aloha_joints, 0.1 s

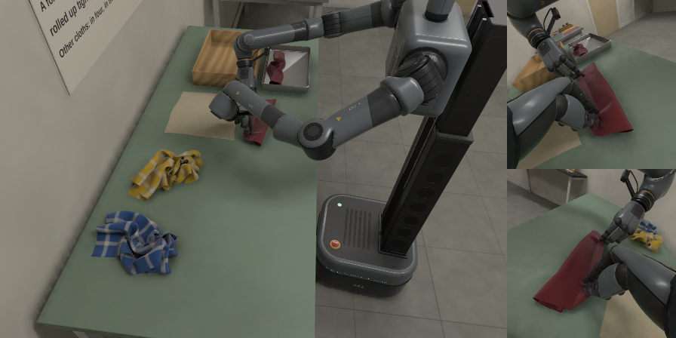R joints 54 30 -47 63 96 -83 -58, 584 -86 38, -26 -4 -97, -6 100 -2, 0, tips 16 37 125, 24 50 125, 6 48 125, -14 43 56. L joints 49 39 -49 76 99 -73 -49, 566 89 40, -25 -4 -97, -8 100 -2, 0, tips 16 -38 124, 24 -51 125, 6 -48 125, -14 -43 57. Torso joints 666. Base. Camera 302 1114 963, 16 -66 -73, -97 -24 1
[0.857, 0.677, -0.855, 1.328, 1.736, -1.278, -0.860, 0.00, 0.016, -0.038, 0.124, 0.024, -0.051, 0.125, 0.006, -0.048, 0.125, -0.014, -0.043, 0.057, 0.942, 0.526, -0.819, 1.095, 1.670, -1.440, -1.007, 0.00, 0.016, 0.037, 0.125, 0.024, 0.050, 0.125, 0.006, 0.048, 0.125, -0.014, 0.043, 0.056, 0.666, 0.000, 0.000, 0.000]

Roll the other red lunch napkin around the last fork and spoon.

[0.898, 0.629, -0.841, 1.207, 1.803, -1.374, -0.865, 0.00, 0.020, -0.064, 0.113, 0.023, -0.036, 0.119, 0.006, -0.037, 0.118, -0.013, -0.043, 0.056, 1.011, 0.463, -0.820, 0.940, 1.709, -1.540, -1.008, 0.00, 0.019, 0.064, 0.114, 0.023, 0.035, 0.119, 0.006, 0.036, 0.118, -0.013, 0.042, 0.057, 0.666, 0.000, 0.000, 0.000]
